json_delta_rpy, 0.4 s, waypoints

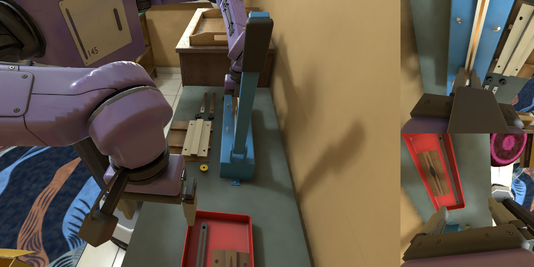R 482 -328 196, 0 0 -100, -96 -29 0, 94. L 488 137 90, 0 -1 -100, -96 -29 0, 15. Base. Camera 624 -451 524, -32 67 -67, 91 40 -4

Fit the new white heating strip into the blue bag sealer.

{"right": {"position": {"x": -0.2, "y": 0.0, "z": 0.1}}, "left": {"position": {"x": -0.1, "y": -0.2, "z": -2.1}, "rotation": {"roll": 0.1, "pitch": 0.0, "yaw": 0.0}, "grip": 0.00}}
